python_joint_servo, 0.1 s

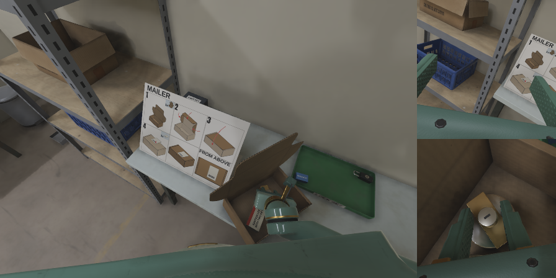R joints -7 39 -48 117 3 -88 -70, 307 -244 57, 60 -23 -77, -36 -93 0, 33. L joints -46 5 66 121 -75 68 -93, 196 492 326, 98 -16 -10, -15 -99 6, 110. Torso joints 466. Base. Camera 103 -7 693, 58 -6 -81, -10 -100 0
right.servo_j([-0.118, 0.675, -0.846, 2.042, 0.044, -1.533, -1.215])
right.gripper.move(0.033)
left.servo_j([-0.800, 0.093, 1.147, 2.105, -1.301, 1.188, -1.628])
left.gripper.move(0.110)
torso.move(0.466)
base.move(0.000, 0.000, 0.000)

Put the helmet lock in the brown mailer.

right.servo_j([-0.146, 0.697, -0.786, 2.167, 0.124, -1.638, -1.228])
